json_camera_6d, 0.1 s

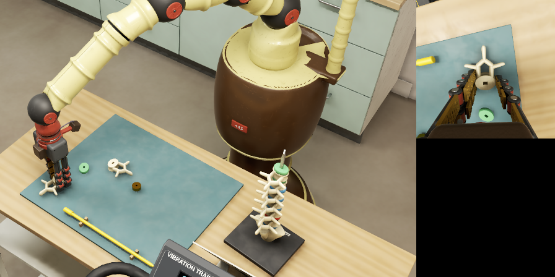R -433 116 1790, -5 69 72, -71 -53 46, 38. Base. Camera 1417, 5 -70 -72
{"arm": {"position": [-0.433, 0.116, 1.790], "rotation": [-0.703, 0.492, -0.513, -0.710, -0.532, 0.462], "gripper": 0.038}, "base": [0.000, 0.000, 0.000]}

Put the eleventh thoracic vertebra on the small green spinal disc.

{"arm": {"position": [-0.433, 0.105, 1.779], "rotation": [-0.703, 0.491, -0.514, -0.709, -0.532, 0.462], "gripper": 0.033}, "base": [0.000, 0.000, 0.000]}
